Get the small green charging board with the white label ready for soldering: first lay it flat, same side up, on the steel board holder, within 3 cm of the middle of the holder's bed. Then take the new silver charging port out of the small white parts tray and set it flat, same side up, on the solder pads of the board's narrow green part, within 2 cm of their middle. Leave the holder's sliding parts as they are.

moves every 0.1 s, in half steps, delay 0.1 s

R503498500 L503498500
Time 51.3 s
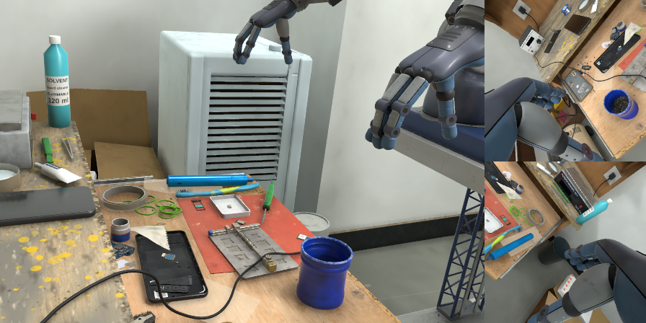C521 R515537488500600500408500462080t513490603i518589604m503590605r489590602e593432490 L550536375500600500592500538081t513510603i518411604m503411605r489410602e622432416

Rm500499500
Ri498500500m500484499r500491501 L501498502
Ri496500500m500463488r500464495
Ri496500500m501454468r502447472
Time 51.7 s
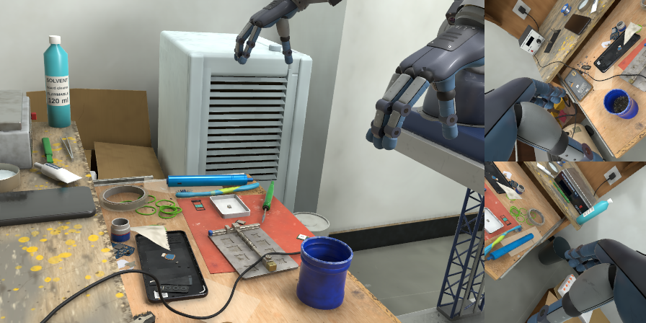C521 R515537488500600500408500462080t513490603i517589604m503579605r489583603e593432490 L550536375500600500592500538081t513510603i518411604m503411605r489410602e622432416

Rm502466464r502458456
Rm501485474r502483465
Rm501496489r501497483
Rm500499494r500499494
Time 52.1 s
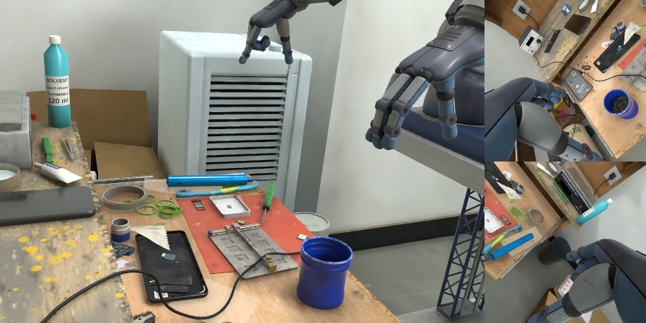C521 R515537488500600500408500462060t513489603i513588604m505537567r491534561e593432490 L550536375500600500592500538081t513510603i518411604m503411605r489410602e622432416

Rt500501500i499498500m500500496r500500495
R503504485500496500500t500508501i499491499
R508514461500490500500t500512496i500488492
R516524435500484500500t500514490i500489489
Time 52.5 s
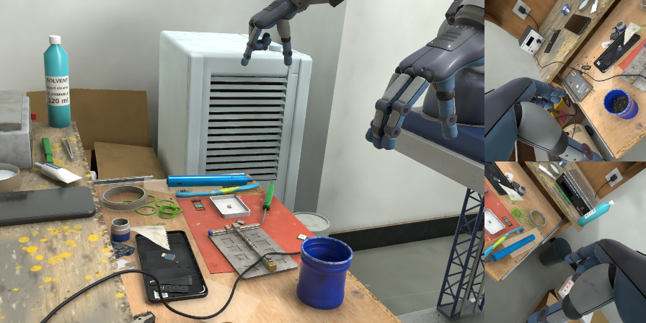C521 R515537486500600500408500460051t513495604i512580605m505537563r491534555e593432489 L550536375500600500592500538081t513510603i518411604m503411605r489410602e622432416

R521530416500482500500t500512487i500491488
R523534407498484501500t500511490i500490493
R523536405498484501500t501511495i501490497
R521538406500484500500t501510498i501490499
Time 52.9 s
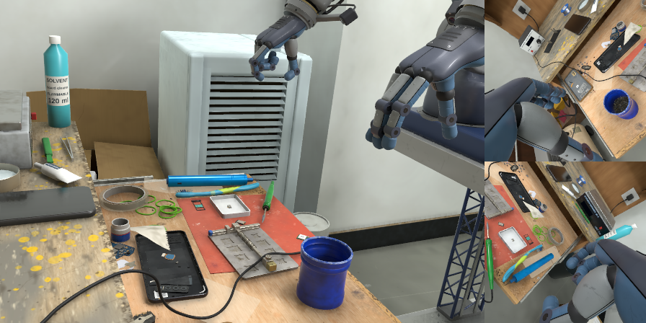C521 R519545468500600500414500449027t513511591i513565592m505537562r492534555e589433486 L550536375500600500592500538081t513510603i518411604m503411605r489410602e622432416

R521538409500484500500t501510500i501495500
R522540413500484500500i501495500
R521542416500484500500t499498500i500498499
R518542418498484501500t500501498i501492497m500500498r500500498
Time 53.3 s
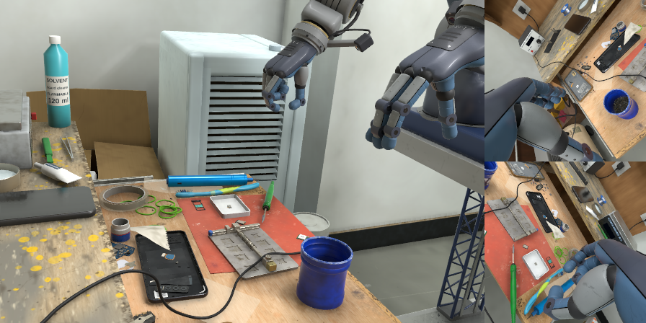C521 R523553448501600500421501439012t514522591i514557592m505537562r492534555e582436478 L550536375500600500592500538081t513510603i518411604m503411605r489410602e622432416

R517544419498484501500t500500499i500498500m501500500r500500501e475530418
R518546421498482501500t501503500m500500501r500500501e484536404
R517546424500482500500t500504500i500497500m500500501r500500501e494540399
R517548429500484500500t501509497i502491496m500500498r500500497e496544405
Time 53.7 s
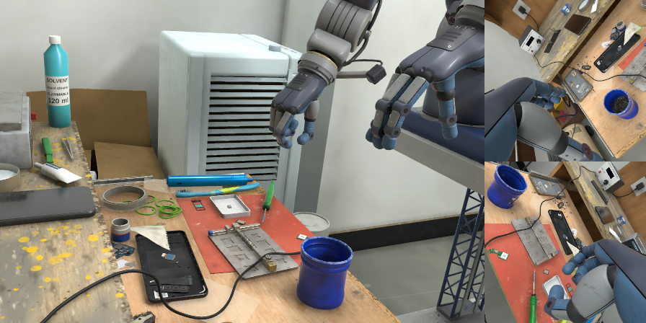C521 R526563431500600500429500429010t514522590i515555591m505536562r492534556e577442461 L550536375500600500592500538081t513510603i518411604m503411605r489410602e622432416

R517550429500484500500t500501500i500501500m500501500r501500500e499548410
R517548437500484500500t500498501i499505502m500500501r500500501
R513542445498484501500
R510532457498486501500
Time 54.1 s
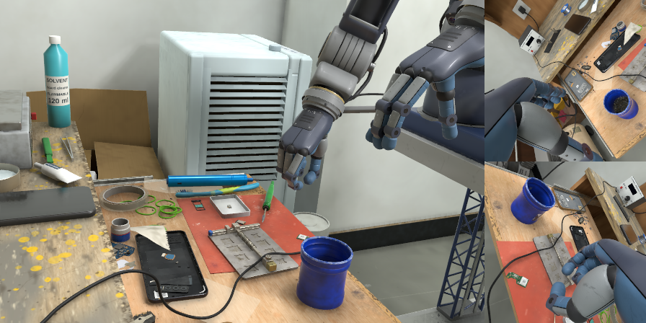C521 R529574416500600500438500421008t514525590i515554591m505537562r492534555e576452442 L550536375500600500592500538081t513510603i518411604m503411605r489410602e622432416

R508522471500490500500
R505510484500494500500
hold
R502500499
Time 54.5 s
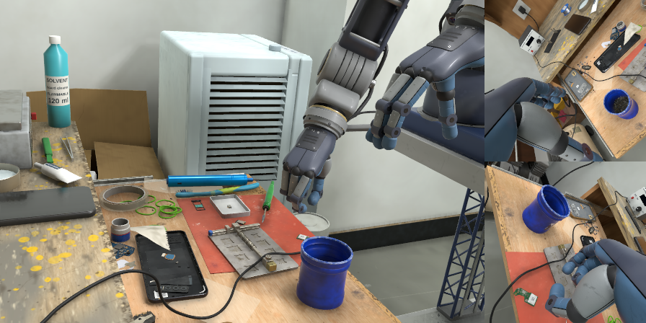C521 R530578411500600500443500418009t514524590i514555592m505536563r492534556e574457437 L550536375500600500592500538081t513510603i518411604m503411605r489410602e622432416

hold
R501498502
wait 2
R502496503
hold
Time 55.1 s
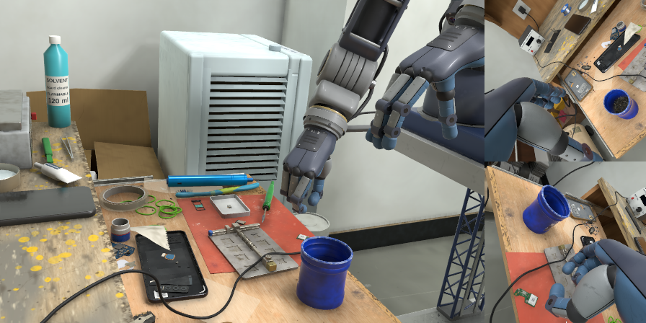C521 R530578411500600500443500418009t514524590i514555592m505536563r492534556e574457437 L550536375500600500592500538081t513510603i518411604m503411605r489410602e622432416

R501496502
hold
hold
R503526510500488500500
R502552519500478500500
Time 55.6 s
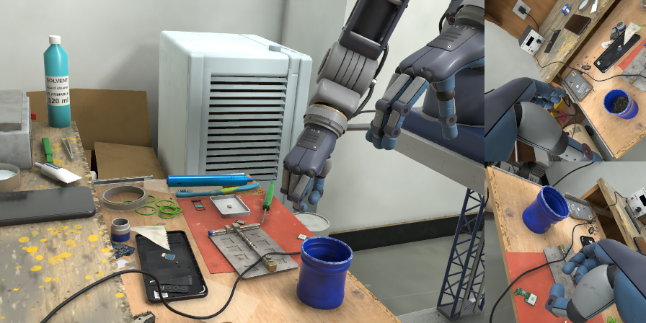C521 R530578411500600500444500417009t514524590i514555592m505536563r492534556e575457437 L550536375500600500592500538081t513510603i518411604m503411605r489410602e622432416

R503564520500474500500
R502560516498474501500
R503544510498484501500
R501524504
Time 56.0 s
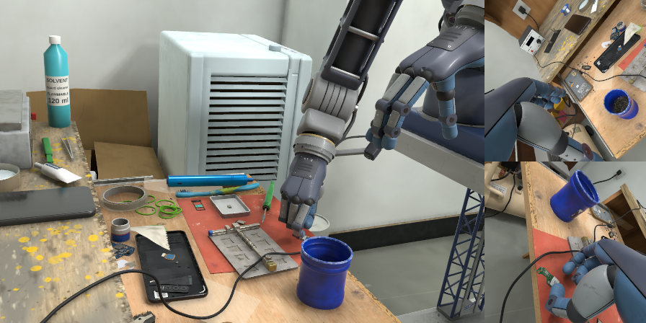C521 R531592415500600500460500408009t514524590i514555592m505536563r492534556e566468432 L550536375500600500592500538081t513510603i518411604m503411605r489410602e622432416

R501510502e490508500
R503506500
hold
hold
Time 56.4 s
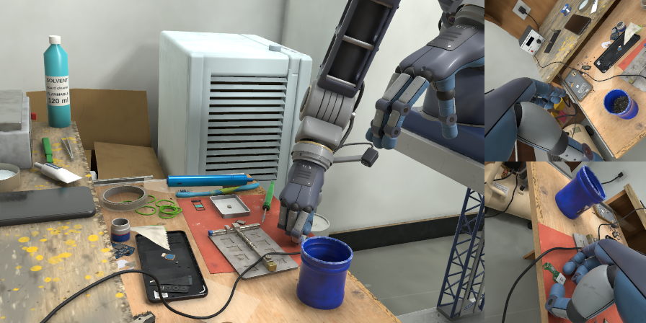C521 R531593415500600499461499408009t514524590i515555591m505536563r492534556e564471432 L550536375500600500592500538081t513510603i518411604m503411605r489410602e622432416

Rt500499501
R503502500t500504501i500496501
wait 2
Rt500503500i500496501
Ri500496501
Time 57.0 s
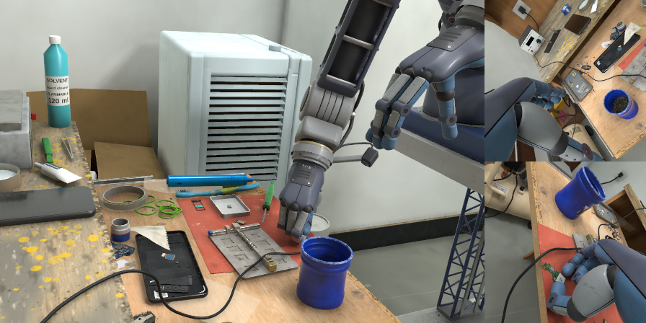C521 R530593415500600499461499408005t514527590i515552591m505536563r492534556e564470432 L550536375500600500592500538081t513510603i518411604m503411605r489410602e622432416

Ri500496500
Rt500499499i500499499
Rt501502498i501497498m500500498r500500498
R504502505m500500497
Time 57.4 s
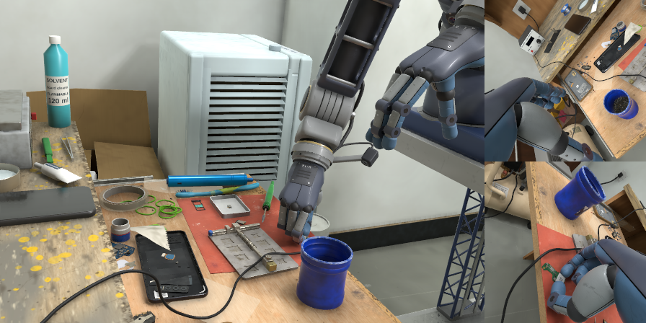C521 R530593415500600499461499408003t514527590i515550591m505536563r492534556e564470432 L550536375500600500592500538081t513510603i518411604m503411605r489410602e622432416

R502494503t501503499i501496499r500500497
R501484502m500500497
R496472498500512500500
R488464497500524500500t500504499m500500497r500500498
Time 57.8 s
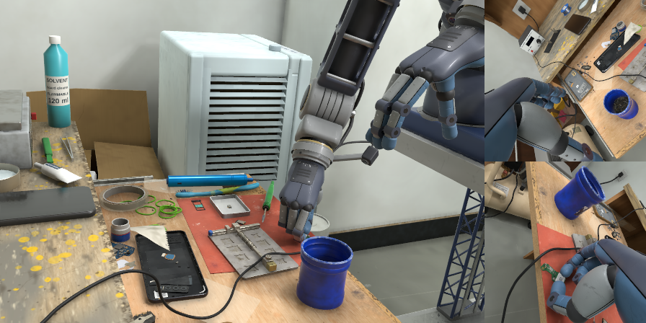C521 R530592415500600500461500408003t515527590i516549591m505536559r492534553e564469432 L550536375500600500592500538081t513510603i518411604m503411605r489410602e622432416

R474460492500530500500
R462462489500534500500
R455474487500536500500i500496499m500500498r500500498
R452488486500536500500
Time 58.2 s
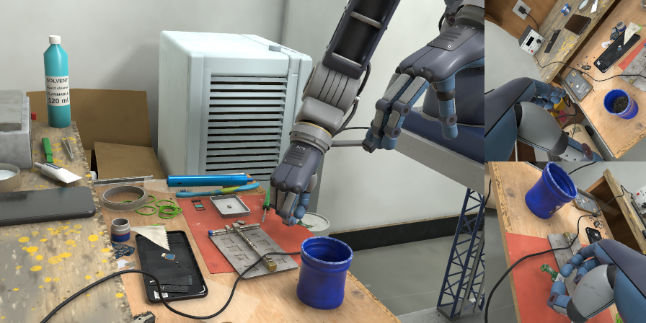C521 R525585413500600500443500418003t514527591i516549591m505536556r492534551e569463434 L550536375500600500592500538081t513510603i518411604m503411605r489410602e622432416

R452496486500534500500e512516476
R453502488500534500500t501505498m500501499r500501499
R458506487501536502500e515526466
R462510489501534502500e517530462
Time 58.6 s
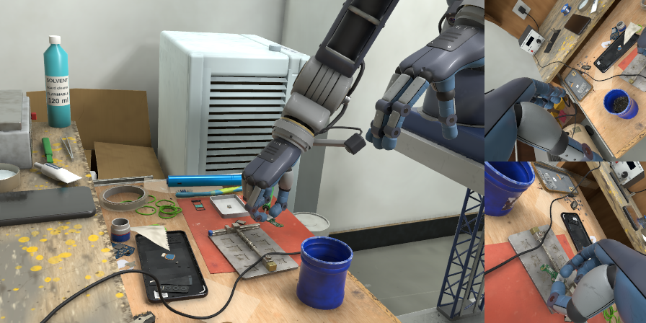C521 R515584410501600500424500436003t514527591i515549592m505537555r492534549e571465431 L550536375500600500592500538081t513510603i518411604m503411605r489410602e622432416

R473508491500526500500e516528465
R483506498500520500500e513522475
R494504499e508512487
hold
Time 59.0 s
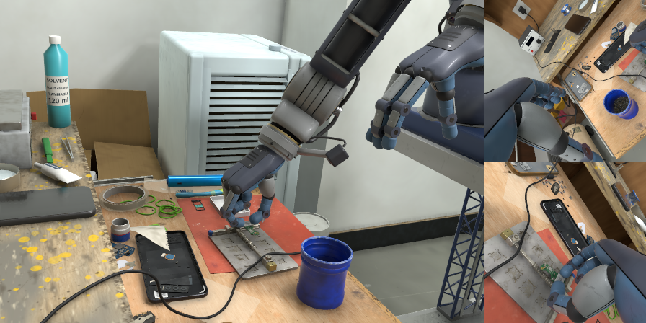C521 R508586409501600500412501453003t515527591i515549592m505537554r492535549e573471424 L550536375500600500592500538081t513510603i518411604m503411605r489410602e622432416

R500498500
hold
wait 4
R502498499
hold
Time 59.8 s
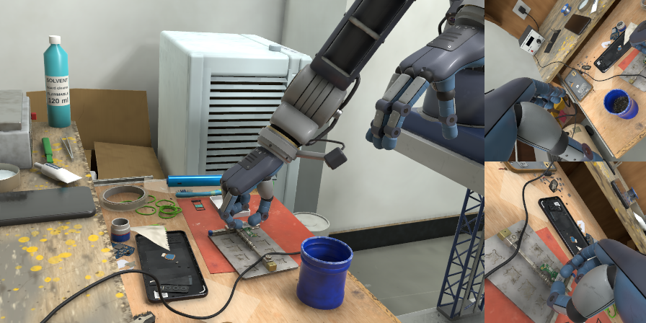C521 R508586409500600500411500454003t515527591i515549592m505537554r492535549e574471424 L550536375500600500592500538081t513510603i518411604m503411605r489410602e622432416

hold
hold
R501510502500496500500
R502520503500492500500
R502518503500490500500e496522485
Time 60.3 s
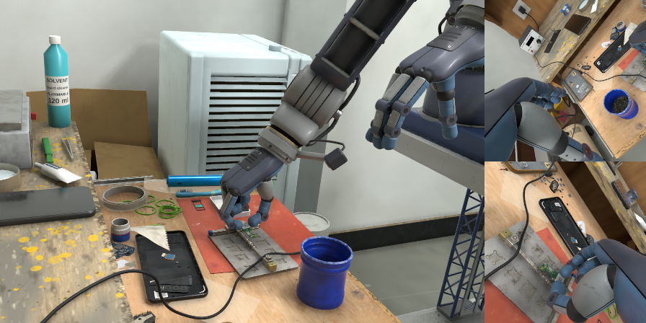C521 R508587408500600500412500453003t515527591i515549592m505537554r492535549e573472424 L550536375500600500592500538081t513510603i518411604m503411605r489410602e622432416

R501510502498490501500e500518487
R501506502
R501504502500498500500
Rt500504498i501496498r500501499
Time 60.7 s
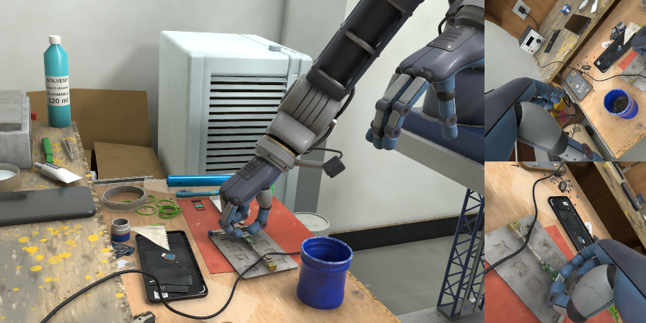C521 R508590409500600500415500447003t515527591i515549592m505537554r492535549e573475421 L550536375500600500592500538081t513510603i518411604m503411605r489410602e622432416

hold
hold
hold
Rt500503499i500497499
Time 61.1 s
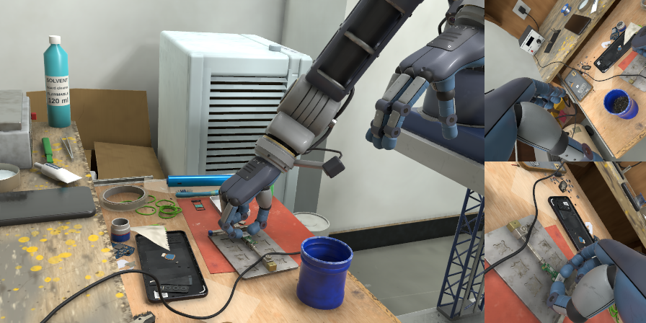C521 R508590409500600500415500447004t515527591i516549591m505537554r492536548e573475421 L550536375500600500592500538081t513510603i518411604m503411605r489410602e622432416

R501498502t500501500i500499500
Rt500499500i500501500
Rt500496500i500503500
Rt500495500i500505500
R503498500t500498500i499505500m500499503r500499503
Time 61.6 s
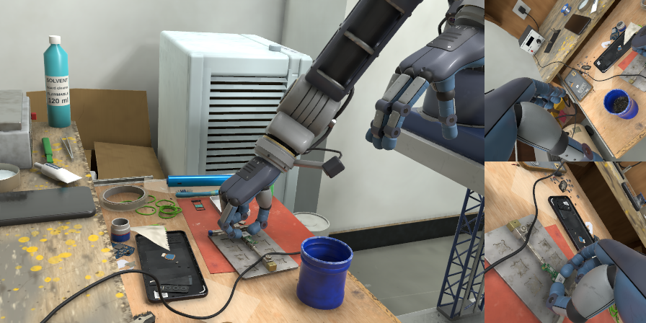C521 R508590409500600500415500447007t515524591i515551591m505537554r492536548e572475422 L550536375500600500592500538081t513510603i518411604m503411605r489410602e622432416

Rm500500505r500499504
Rm500500505r500499505
Rm500500505r500499504
R501490502r500499503
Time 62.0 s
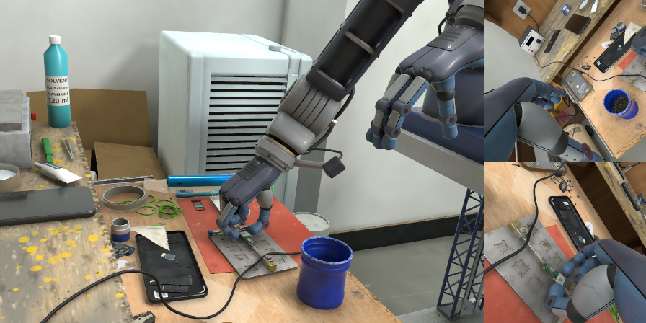C521 R508590409500600500415500447010t515524591i515555591m505537559r492535552e573475421 L550536375500600500592500538081t513510603i518411604m503411605r489410602e622432416

R501482502500498500500
R499472506500488500500m500500501r500500501
R498466511500474500500t500505500i501495500r500500501
R496470521500466500500
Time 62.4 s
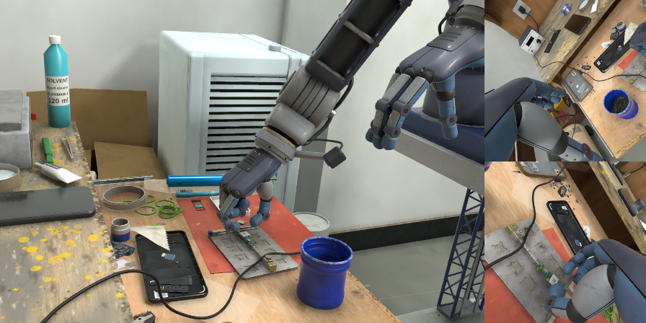C521 R508586409500600500419500442009t515524591i515555591m505537562r492534555e572473424 L550536375500600500592500538081t513510603i518411604m503411605r489410602e622432416

R495480529500464500500
R494490535500462500500i500498500
R492494536500460500500t500501500
R492498536500460500500t500498500
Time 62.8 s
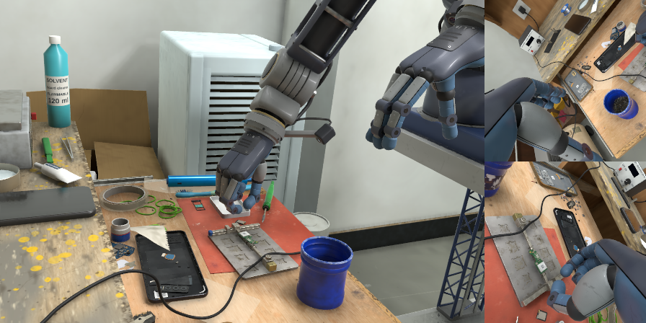C521 R506583415500600500437500422002t515528591i515550591m505537562r492534555e566468432 L550536375500600500592500538081t513510603i518411604m503411605r489410602e622432416

R492498536500462500500t500500499i500497499m500500499r500500499
R492498536500462500500i499500500m500500501r500500501
R492498536500462500500t500503499i500498499m500500499r500500499
R492500536499462498500t500501500i500501500m500500501r500500501
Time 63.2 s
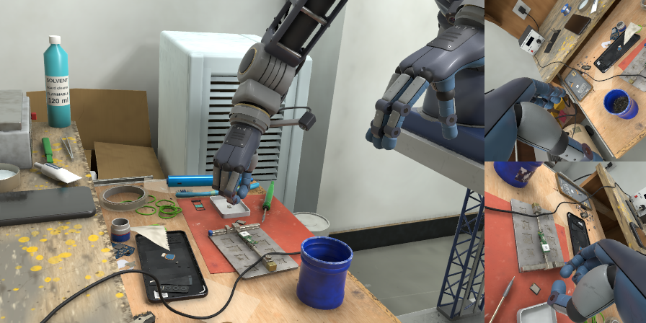C521 R505582423500600500462500407001t515528590i515549591m505536562r492534555e559469438 L550536375500600500592500538081t513510603i518411604m503411605r489410602e622432416

R492502536499462498500
R492502536500462500500i500501501
R492502536500462500500
R493502533500462500500
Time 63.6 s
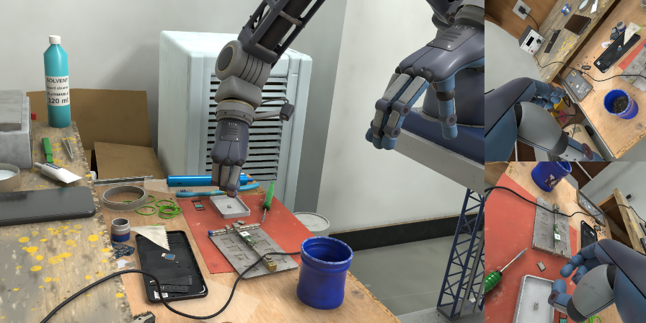C521 R503583430500600500490500401001t515529590i515550592m505536563r492534556e552473443 L550536375500600500592500538081t513510603i518411604m503411605r489410602e622432416

R495502529500462500500
R499502521500470500500
R500502513500480500500
R499500506500490500500
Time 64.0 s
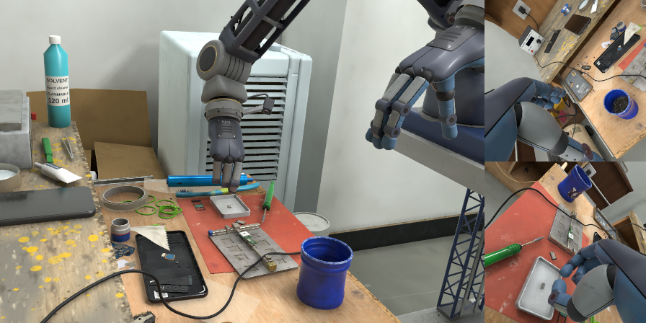C521 R502584436500600500514500401001t515529590i515550592m505536563r492534556e547477446 L550536375500600500592500538081t513510603i518411604m503411605r489410602e622432416

hold
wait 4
R502498499
hold
hold
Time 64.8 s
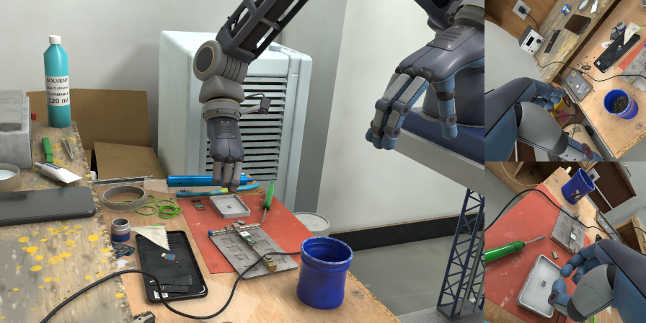C521 R502584436500600500517500401001t515529590i515550592m505536563r492534556e546477447 L550536375500600500592500538081t513510603i518411604m503411605r489410602e622432416

R503498500
hold
R503500500500498500500
R501512502500486500500
R502524503500476500500
R504530502498470501500
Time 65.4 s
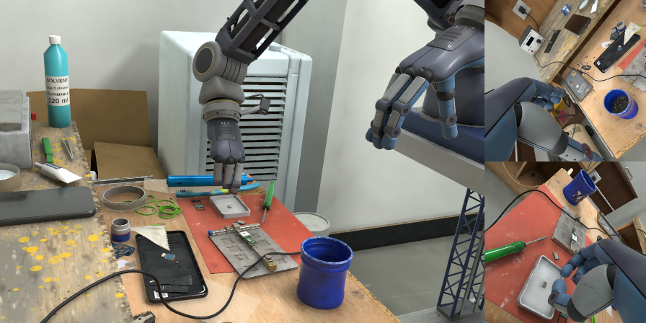C521 R502585436500600500521500402001t515529590i515550592m505536563r492534556e546479447 L550536375500600500592500538081t513510603i518411604m503411605r489410602e622432416

R503530500498472501500e484538492
R501524502500482500500
R501516502
R501510502
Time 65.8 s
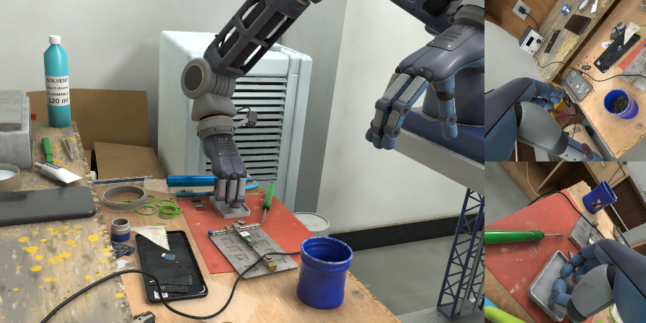C521 R502592436500600500539500408001t515529590i515550592m505536563r492534556e542486446 L550536375500600500593500538081t513510603i518411604m503411605r489410602e622432416

hold
R501502502
R501502502t500500501
hold
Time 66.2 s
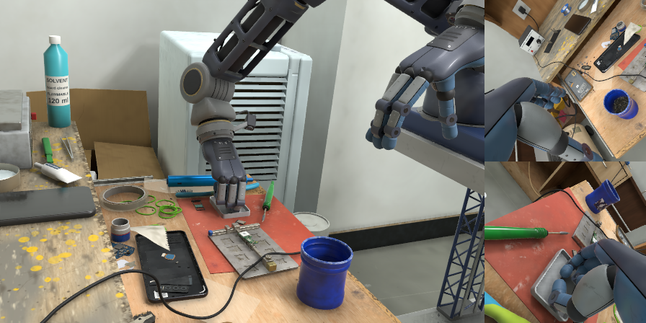C521 R502593436500600500539500408001t515529590i516549591m505536563r492534556e542486446 L550536375500600500592500538081t513510603i518411604m503411605r489410602e622432416

Ri499501501
hold
hold
hold
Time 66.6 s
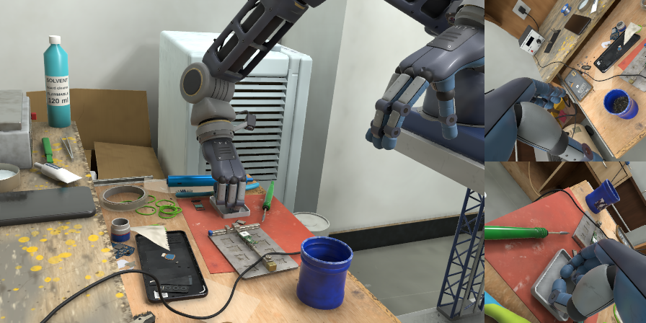C521 R502593436500600500539500408000t515530590i515549591m505536563r492534556e542486446 L550536375500600500592500538081t513510603i518411604m503411605r489410602e622432416

hold
Ri499501502
Rt499499501
Rt499504500i500496501
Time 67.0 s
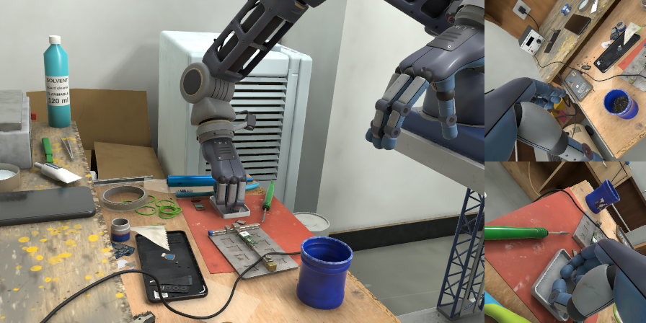C521 R502593436500600500539500408000t515530590i515549591m505536563r492534556e542486446 L550536375500600500592500538081t513510603i518411604m503411605r489410602e622432416

Rt500505500
Ri500495500
Rt501502498i501498498m500500499r500500499
Rt501504497i501496497m500500497r500500497
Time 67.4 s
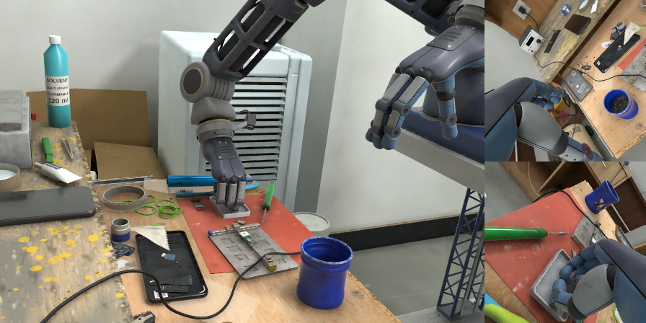C521 R502593436500600500539500408000t514531592i515547592m505536563r492534556e542486446 L550536375500600500592500538081t513510603i518411604m503411605r489410602e622432416

hold
R501498502m500500497r500500497
R501490502m500500497
R502480499500506500500r500500498
